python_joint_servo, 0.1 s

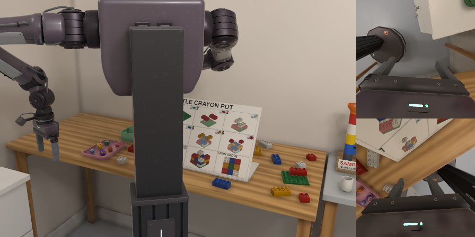R joints 64 19 -103 106 -77 -29 62, 296 -25 112, 0 -1 -100, -91 -42 0, 64. L joints 79 96 -122 127 -52 -23 -123, 233 370 132, 0 0 -100, 82 57 0, 110. Torso joints 866. Base. Camera -1033 104 663, 94 -16 -31, -17 -99 1
right.servo_j([1.120, 0.329, -1.795, 1.853, -1.337, -0.514, 1.085])
right.gripper.move(0.064)
left.servo_j([1.370, 1.682, -2.130, 2.211, -0.913, -0.407, -2.151])
left.gripper.move(0.110)
torso.move(0.866)
base.move(0.000, 0.000, 0.000)

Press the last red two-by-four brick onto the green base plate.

right.servo_j([1.209, 0.189, -1.848, 1.682, -1.260, -0.394, 0.966])
left.servo_j([1.371, 1.681, -2.130, 2.213, -0.913, -0.409, -2.149])
